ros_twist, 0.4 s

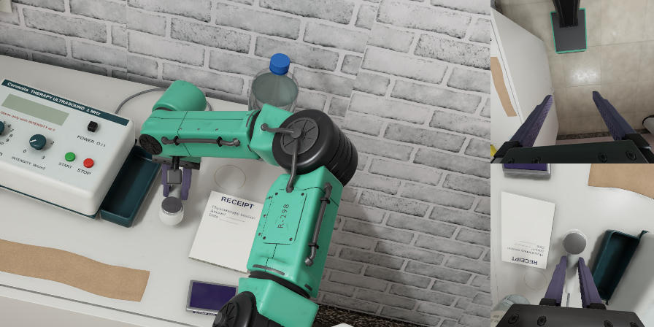R 256 -594 44, 0 0 -100, 100 5 0, 21. L 391 -8 306, 0 0 -100, 0 100 0, 80. Camera 101 235 1242, 3 -61 -79, -98 -18 10

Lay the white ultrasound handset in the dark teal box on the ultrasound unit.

right_twist: {linear: {x: 0.131, y: -0.011, z: 0.059}, angular: {x: -0.01, y: 0.00, z: -0.38}}
right_gripper: {position: 0.000}
left_twist: {linear: {x: 0.000, y: 0.000, z: 0.000}, angular: {x: 0.00, y: 0.00, z: 0.00}}
left_gripper: {position: 0.080}
